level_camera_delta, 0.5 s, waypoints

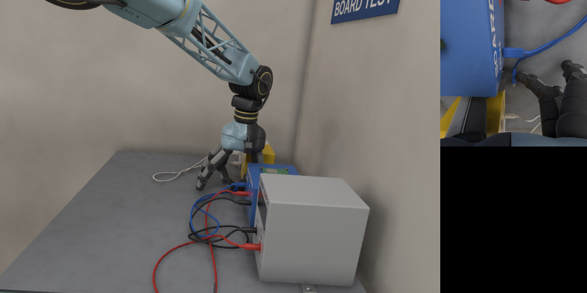R 72 353 842, -3 100 7, -100 -2 -1, 4, tips 0 -15 175, 30 98 175, 0 13 178, -30 98 175. Camera 378, 2 29 96, 100 -7 0

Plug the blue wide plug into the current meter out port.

R500491500500500500496t500506498i500498501m500490496r500498501
